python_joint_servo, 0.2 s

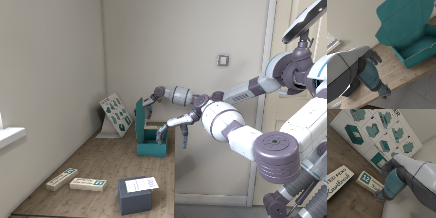R joints 72 42 -10 53 41 -56 -23, 896 -709 848, 9 -21 -97, 100 1 9, 64, tips 21 16 153, 30 100 155, 6 100 155. L joints 89 33 -75 117 24 -84 72, 712 -18 906, 17 -2 -99, -98 10 -17, 101, tips 21 3 154, 30 -118 155, 6 -118 155. Torso joints 440. Base. Camera 794 1027 1333, -3 -97 -24, -100 3 1
right.servo_j([1.251, 0.739, -0.175, 0.924, 0.711, -0.982, -0.395])
right.gripper.move(0.064)
right.move_thumb(0.021, 0.016, 0.153)
right.move_index(0.030, 0.100, 0.155)
right.move_middle(0.006, 0.100, 0.155)
left.servo_j([1.549, 0.576, -1.313, 2.034, 0.418, -1.460, 1.253])
left.gripper.move(0.101)
left.move_thumb(0.021, 0.003, 0.154)
left.move_index(0.030, -0.118, 0.155)
left.move_middle(0.006, -0.118, 0.155)
torso.move(0.440)
base.move(0.000, 0.000, 0.000)

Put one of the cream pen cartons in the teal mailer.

right.servo_j([1.232, 0.725, -0.174, 0.902, 0.710, -0.942, -0.404])
right.move_thumb(0.021, 0.015, 0.153)
right.move_index(0.030, 0.100, 0.154)
left.move_middle(0.006, -0.118, 0.154)
